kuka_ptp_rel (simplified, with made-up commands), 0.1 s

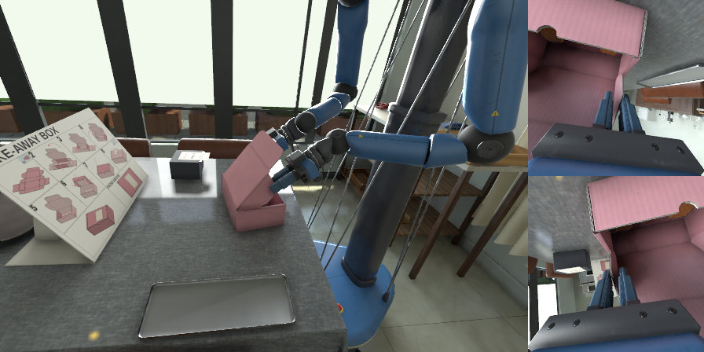R joints -34 -26 110 -46 -39 59, 421 -104 137, 85 3 -53, -3 100 2, 16. L joints -43 -25 109 -53 -51 71, 411 95 138, 85 5 -53, -8 100 -2, 16. Torso joints 759. Base. Camera 626 643 489, -28 -83 -48, -96 28 7

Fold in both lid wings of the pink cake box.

R: PTP_REL {A1 -0.03, A2 0.03, A3 -0.05, A4 -0.02, A5 -0.02, A6 0.04}
L: PTP_REL {A1 0.14, A2 -0.01, A3 -0.03, A4 0.08, A5 0.22, A6 -0.16}
L: GRIP(15.8)
